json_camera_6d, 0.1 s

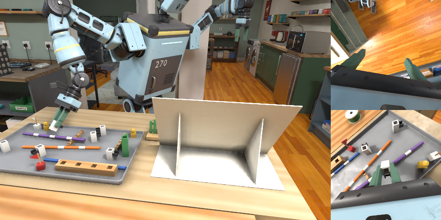R -456 55 877, -42 89 -20, -78 -24 58, 22. L 482 -454 1341, -1 92 40, 67 -29 68, 110. Base. Camera 1339, 1 -92 -40
{"right": {"position": [-0.456, 0.055, 0.877], "rotation": [-0.465, -0.398, -0.791, -0.781, -0.236, 0.578], "gripper": 0.022}, "left": {"position": [0.482, -0.454, 1.341], "rotation": [-0.738, -0.276, 0.616, 0.674, -0.286, 0.681], "gripper": 0.110}, "base": [0.000, 0.000, 0.000]}

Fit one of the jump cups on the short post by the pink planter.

{"right": {"position": [-0.446, 0.053, 0.861], "rotation": [-0.575, -0.409, -0.708, -0.654, -0.290, 0.699], "gripper": 0.000}, "left": {"position": [0.482, -0.454, 1.341], "rotation": [-0.738, -0.276, 0.616, 0.674, -0.285, 0.681], "gripper": 0.110}, "base": [0.000, 0.000, 0.000]}
